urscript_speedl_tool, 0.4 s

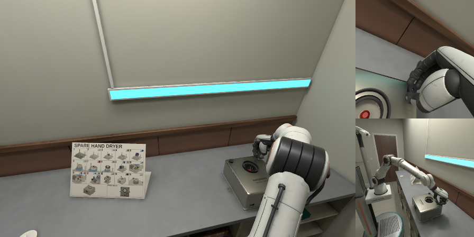R 503 636 709, 1 100 3, 12 -3 99, 14, tips 21 47 176, 34 82 177, 9 84 178, -14 57 87, -30 57 79. Base. Camera 776, 0 47 88, 100 0 0

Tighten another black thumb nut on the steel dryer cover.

speedl(in_tool([0.000, 0.000, 0.000, -0.01, 0.00, 0.27]), a=5)
rq_move(255)
set_thumb([0.003, 0.008, -0.008])
set_index([0.000, -0.005, -0.003])
set_middle([0.000, -0.005, -0.003])
set_ring([-0.001, 0.004, -0.013])
set_little([-0.003, 0.005, -0.011])
set_base([0.000, 0.000, 0.000])
